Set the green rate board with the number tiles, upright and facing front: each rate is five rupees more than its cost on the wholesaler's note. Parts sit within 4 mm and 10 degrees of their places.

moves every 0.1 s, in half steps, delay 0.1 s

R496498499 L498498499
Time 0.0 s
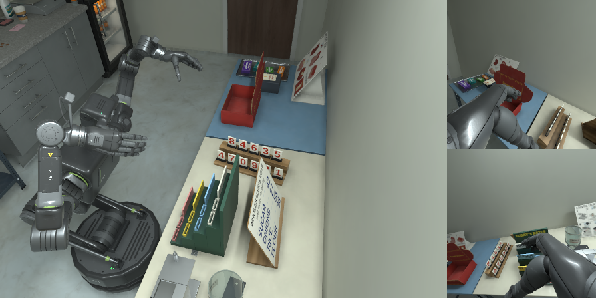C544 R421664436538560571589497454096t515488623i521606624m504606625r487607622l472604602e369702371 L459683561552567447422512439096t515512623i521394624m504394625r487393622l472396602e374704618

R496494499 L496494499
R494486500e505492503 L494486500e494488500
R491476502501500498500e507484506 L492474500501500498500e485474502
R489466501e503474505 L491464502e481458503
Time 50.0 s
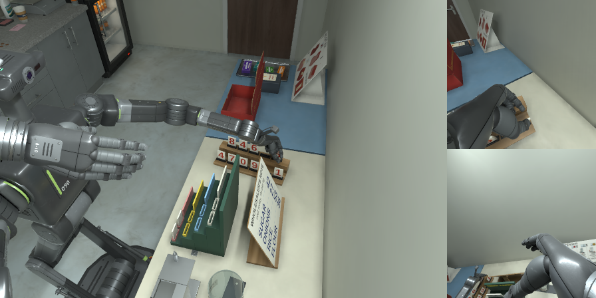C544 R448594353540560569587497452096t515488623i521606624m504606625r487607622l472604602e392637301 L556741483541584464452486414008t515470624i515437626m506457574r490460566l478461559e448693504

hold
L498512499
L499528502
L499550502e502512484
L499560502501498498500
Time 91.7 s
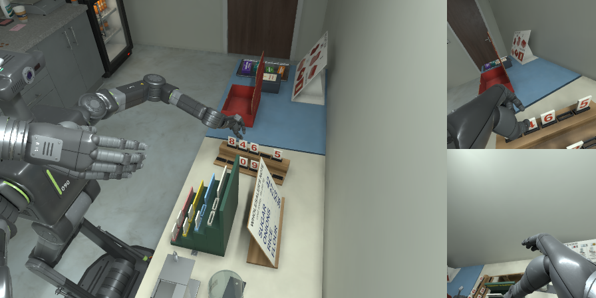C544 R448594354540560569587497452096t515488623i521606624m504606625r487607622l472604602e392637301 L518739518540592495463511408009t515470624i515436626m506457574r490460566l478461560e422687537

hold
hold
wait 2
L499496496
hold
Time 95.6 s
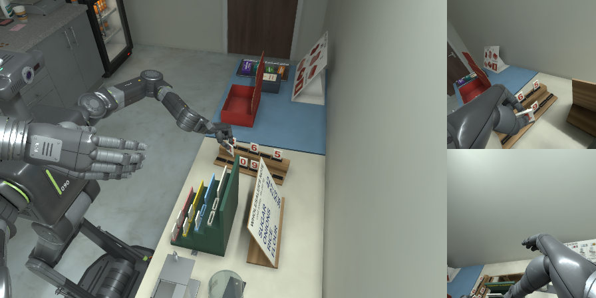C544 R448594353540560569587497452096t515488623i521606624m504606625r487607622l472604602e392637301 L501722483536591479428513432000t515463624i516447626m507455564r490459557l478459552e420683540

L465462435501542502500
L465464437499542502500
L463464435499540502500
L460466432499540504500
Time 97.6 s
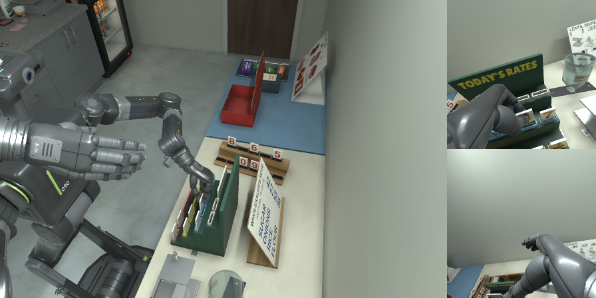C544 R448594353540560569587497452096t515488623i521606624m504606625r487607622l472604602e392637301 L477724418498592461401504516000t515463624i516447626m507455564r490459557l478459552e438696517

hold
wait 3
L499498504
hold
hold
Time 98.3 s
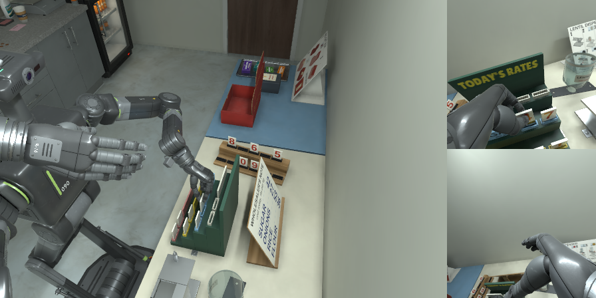C544 R448594353540560569587497452096t515488623i521606624m504606625r487607622l472604602e392637301 L477724418498592460401505515000t515463624i516447626m507455564r490459557l478459552e438697518

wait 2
L498502499500502500500
L499506498500504500500
L499510498
L499510498
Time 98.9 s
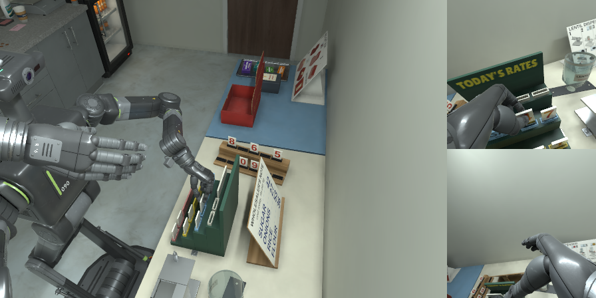C544 R448594353540560569587497452096t515488623i521606624m504606625r487607622l472604602e392637301 L477725418497592461402504517000t515463624i516447626m507455564r490459557l478459552e438697518

L498510499
L498510501
L498512501
L499512502
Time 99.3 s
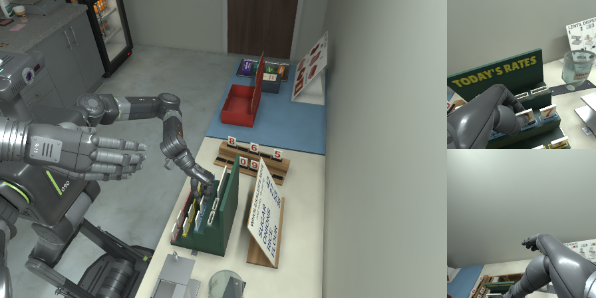C544 R448594353540560569587497452096t515488623i521606624m504606625r487607622l472604602e392637301 L477728418497592461402504517000t515463624i516447626m507455564r490459557l478459552e437698518

L500510500
L498510499
L496510499
L498510501
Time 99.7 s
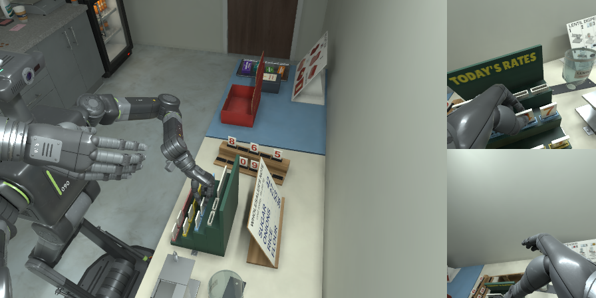C544 R448594353540560569587497452096t515488623i521606624m504606625r487607622l472604602e392637301 L477730418497592461402505517000t515463624i516447626m507455564r490459557l478459552e437699518

hold
L498498501
hold
hold
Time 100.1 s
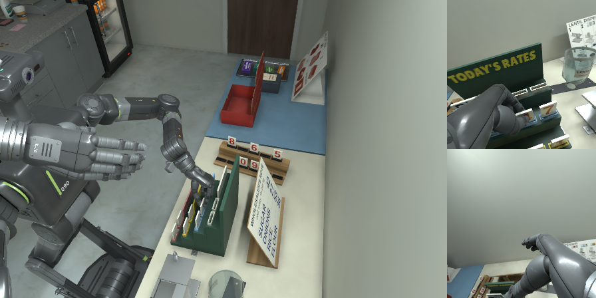C544 R448594353540560569587497452096t515488623i521606624m504606625r487607622l472604602e392637301 L477731418497592460402505517000t515463624i516447626m507455564r490459557l478459552e436699518

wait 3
Li501507498r500499500
Lt500496499i500503499
Lt500501500i500500499r500501500
Li500499500r500501500
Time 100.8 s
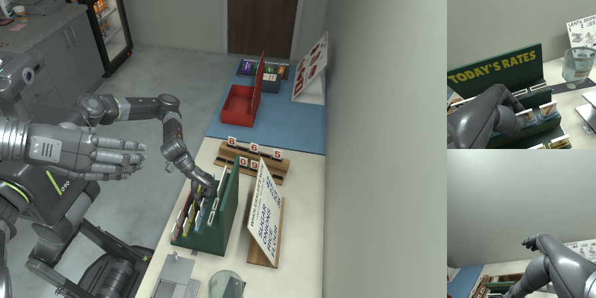C544 R448594353540560569587497452096t515488623i521606624m504606625r487607622l472604602e392637301 L477731418497592460402505517000t515463624i516447626m507455564r490458557l478459552e436699518

Lt500502500i500498500
Lt500502500i500498500
Lt500503500i499497500
Lt500506500i499492500m500501503r500500503l500501502
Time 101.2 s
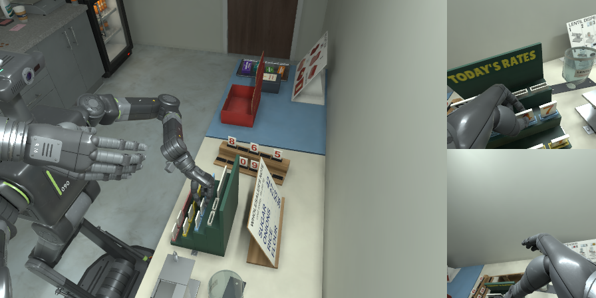C544 R448594353540560569587497452096t515488623i521606624m504606625r487607622l472604602e392637301 L477731418497592461402504517000t515465624i516445626m507455565r490459557l478459552e436699518

Lt500504500m500501505r500500504l501503503
Lm500499504l501501505
Lm500499504r500500502
Lm500500502r500500502l500500503
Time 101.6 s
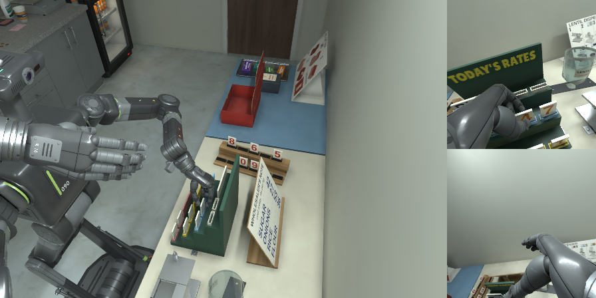C544 R448594353540560569587497452096t515488623i521606624m504606625r487607622l472604602e392637301 L477731418497592461402505517008t515470624i515437626m507455569r490459561l479461556e436699518

Lm500500502r500500502
L499488502m500500502r500500502l500500502
L499476502r500500502
L499466512r500500502
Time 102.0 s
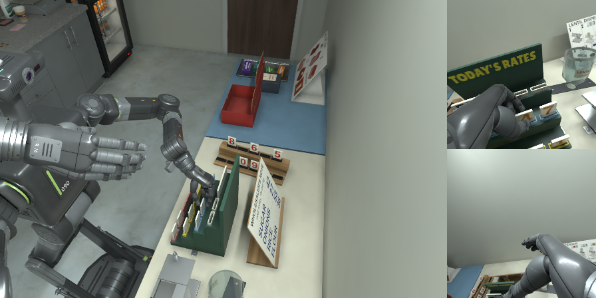C544 R448594353540560569587497452096t515488623i521606624m504606625r487607622l472604602e392637301 L477730418497592461402505517009t515470624i515437626m507455572r490459564l478461559e436699518

L499468527m500501501
L504472555500496500500
L506478580500492500500m500501501
L506482603499482502500
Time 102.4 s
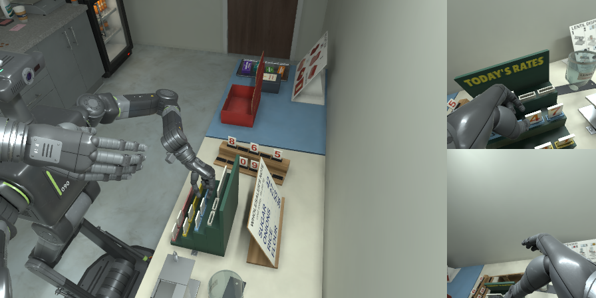C544 R448594353540560569587497452096t515488623i521606624m504606625r487607622l472604602e392637301 L478724425498592461401504516008t515470624i515437626m507456573r490459565l479461559e435695522

L510488614499474502500
L510492612500466500500
L510494606502462501500
L506496595502460501500
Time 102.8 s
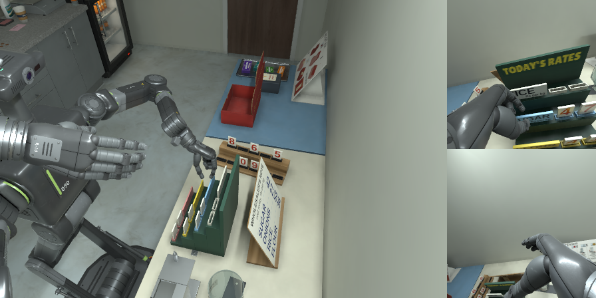C544 R448594354540560569587497452096t515488623i521606624m504606625r487607622l472604602e392637301 L480722446505592461400504497008t515470624i515437626m507457574r490459565l479461559e424686536

L509500585504460501500
L510504579504458501500
L511506575502458501500
L512508571502458499500
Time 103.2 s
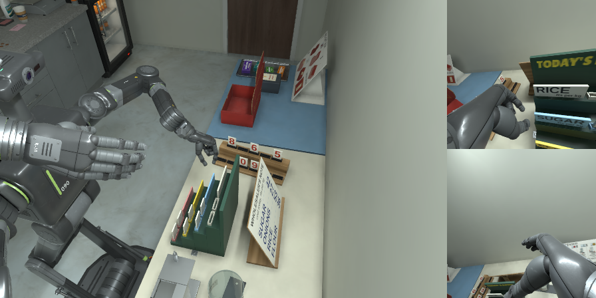C544 R448594353540560569587497452096t515488623i521606624m504606625r487607622l472604602e392637301 L482723463514592465405504470008t515470624i515437626m507457574r490459565l479461559e416679543

L515510570502460499500
L516512566504460499500
L518514567504460499500
L521516563503458497500
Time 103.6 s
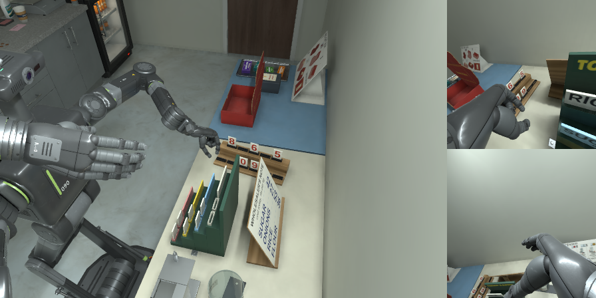C544 R448594354540560569587497452096t515488623i521606624m504606625r487607622l472604602e392637301 L486725477524593471416505446008t515470624i515437626m507457574r490459565l479461559e412677545

L524518566503458497500
L524516566503458497500
L527516571503460497500e505504497
L529516578503460497500e505500497
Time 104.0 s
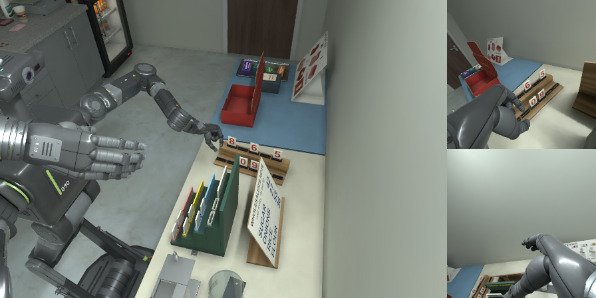C544 R448594353540560569587497452096t515488623i521606624m504606625r487607622l472604602e392637301 L491729490532593481434507425008t515470624i515437626m507457574r490459565l479461559e412678545

L533516587503460495500
L534516593503462495500
L537522596503468497500
L539522591501476496500
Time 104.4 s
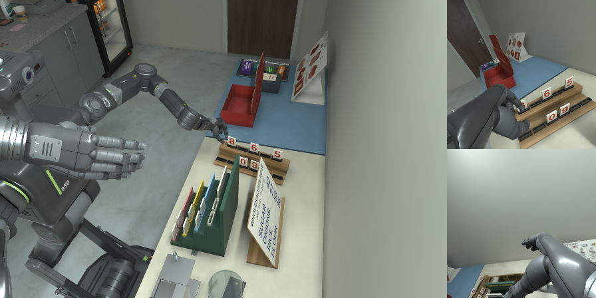C544 R448594354540560569587497452096t515488623i521606624m504606625r487607622l472604602e392637301 L497732508539592491456510411008t515470624i515437626m507457574r490459565l479461559e413678544

L534522577501486498500
L527520556
L519518538
L511512520
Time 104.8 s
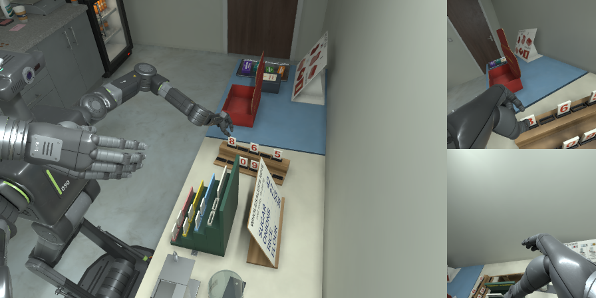C544 R448594354540560569587497452096t515488623i521606624m504606625r487607622l472604602e392637301 L504737522540591495463511408008t515470624i515437626m507457574r490459565l479461559e412678545

hold
hold
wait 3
L499498498
L499498496
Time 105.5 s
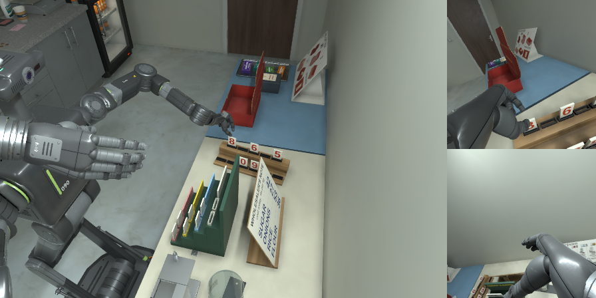C544 R448594354540560569587497452096t515488623i521606624m504606625r487607622l472604602e392637301 L505739524540591495463511408008t515470624i515437626m507457574r490459565l479461559e412678545

hold
hold
hold
L498510499
L498524499
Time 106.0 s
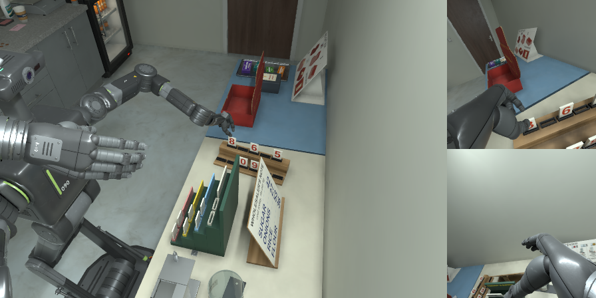C544 R448594354540560569587497452096t515488623i521606624m504606625r487607622l472604602e392637301 L505739523540591495463511408008t515470624i515437626m507457574r490459565l479461559e412679544

L498538499
L498540499
L498536499
L498528499t500497500i500504500
